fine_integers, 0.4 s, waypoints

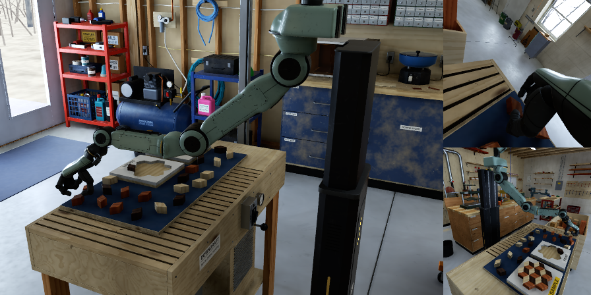R 822 189 47, 0 0 -100, 92 40 0, 21, tips 22 28 128, 23 84 130, 8 53 90, -13 48 79. Base. Camera -304 1361 827, 39 -85 -36, -91 -41 0
82182,18942,4703,17173,26298,-73,2125,2177,2808,12850,2251,8409,13029,817,5278,8957,-1343,4811,7942,0,0,0

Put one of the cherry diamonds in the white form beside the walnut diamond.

82182,18942,3703,17038,26365,25,1701,2284,3150,12750,2368,7976,12929,820,5191,8897,-1345,4812,7856,0,0,-12
